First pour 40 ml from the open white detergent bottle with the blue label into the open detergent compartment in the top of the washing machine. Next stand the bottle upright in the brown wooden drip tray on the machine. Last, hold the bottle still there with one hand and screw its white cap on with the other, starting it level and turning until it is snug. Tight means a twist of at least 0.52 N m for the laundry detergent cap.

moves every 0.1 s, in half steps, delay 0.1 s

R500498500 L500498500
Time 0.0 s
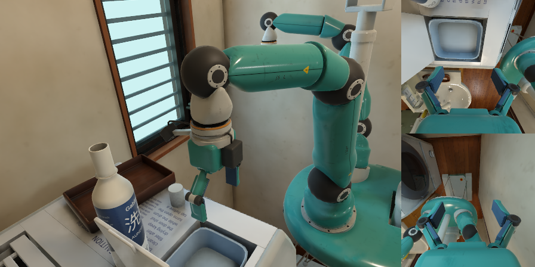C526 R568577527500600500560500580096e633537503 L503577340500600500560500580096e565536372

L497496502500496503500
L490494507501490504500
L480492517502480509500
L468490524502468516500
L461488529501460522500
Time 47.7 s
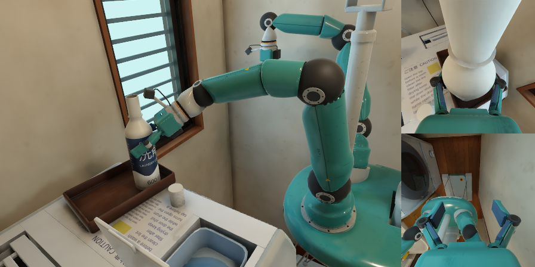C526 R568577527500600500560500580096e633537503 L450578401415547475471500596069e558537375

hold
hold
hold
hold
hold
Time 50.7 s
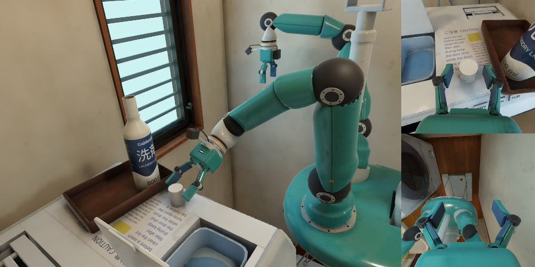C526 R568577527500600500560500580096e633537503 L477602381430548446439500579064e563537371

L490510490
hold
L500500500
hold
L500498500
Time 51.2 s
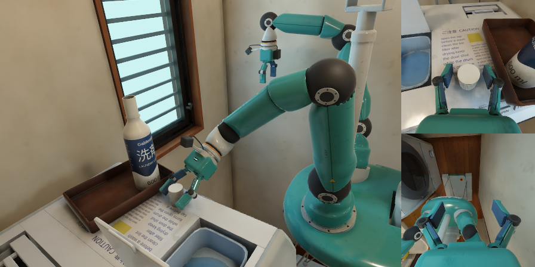C526 R568577527500600500560500580096e633537503 L474605379430548447439499579064e561537372

hold
hold
L502498499500500500460
L502498499500500500460
L500498500500500500460
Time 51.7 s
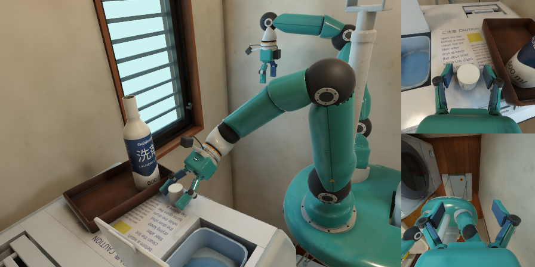C526 R568577527500600500560500580096e633537503 L474605379430548447439500579064e561537372

L500496500500500500460
L500496500500500500460
L502498499500498500462
hold
L500498500
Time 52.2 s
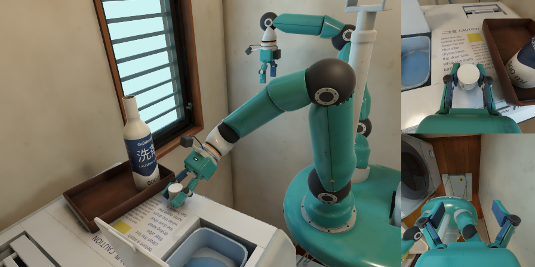C526 R568577527500600500560500580096e633537503 L474605379431548446439500579036e561537373

hold
hold
R502496499
R502488499e502490499 L500488500e500490500
R502472499e500472500 L500472500e500474500
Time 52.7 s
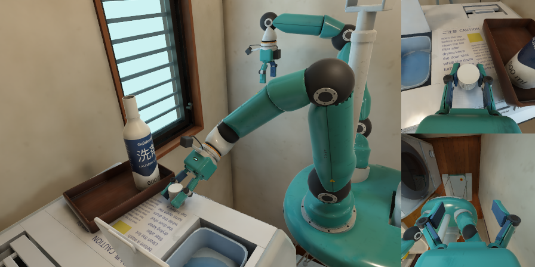C526 R568576527500600500560500580096e633536503 L474605379431548446438500579035e561536373

R500456500e500462500 L502456499e502462499
R500448500e497460500 L502448499e506458498
R502450499e497460500 L502448499e505460496
R500456500e500460500 L500456500e502460499
R500464500e503460500 L500464500e495460504
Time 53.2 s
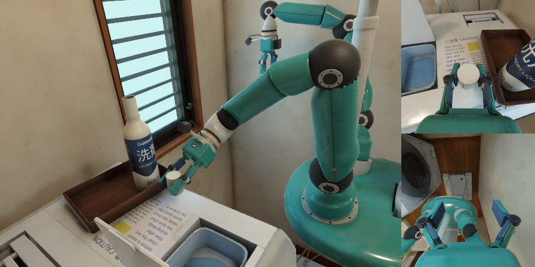C526 R568564527500600500560500580096e633525503 L474593379431548446438500579035e562525372

R500480500e506466501 L500480500e491468504
hold
hold
hold
hold
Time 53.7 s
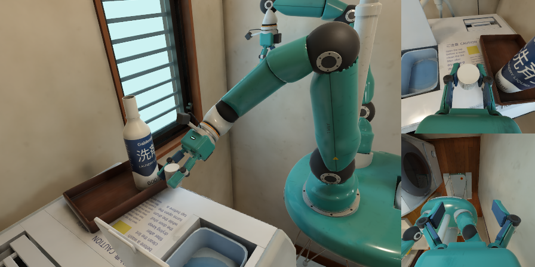C526 R568561527500600500560500580096e634521503 L474590379431548446438500579035e561521373

R502496499 L502492499
L500480500500498500500
L497462502500494500500
L494436505498490501500
L493412508498486501500
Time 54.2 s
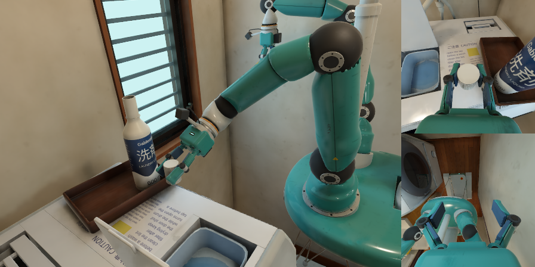C526 R568561527500600500560500580096e634521503 L474586379432548445437500577035e562521372

L492400509498482501500
L490396510498480501500
L486396511498478501500
L482396513498476501500
L482398516498474501500
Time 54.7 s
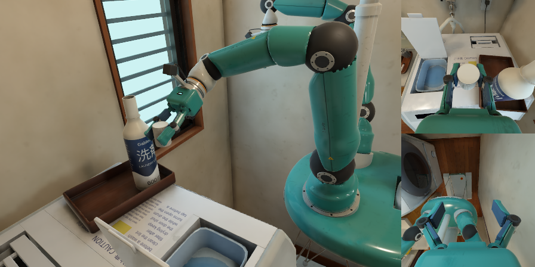C526 R568561527500600500560500580096e634521503 L470556382444547432423500564035e557521377

L480402517498474501500
L474414522498476501500
L469434528497478502500
L459460538497482502500
L449482545497484502500
